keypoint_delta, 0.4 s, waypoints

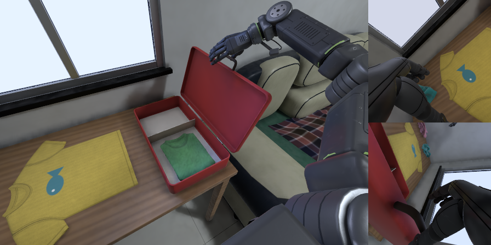R 145 264 596, -34 78 52, -88 -7 -47, 79, tips 13 -7 104, 18 85 105, 3 85 105, -11 85 102, -23 83 89. L -492 282 92, 0 100 0, 47 0 -88, 81, tips 13 10 103, 18 -89 104, 3 -90 105, -11 -90 102, -24 -88 86. Base. Head -28 45. Camera 630, 0 71 71, 100 0 0

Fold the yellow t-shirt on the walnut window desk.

R498453478499499498506501502t500502500i500498500m500499500r500499500l500502499 L500500500499500500499500500 E501500
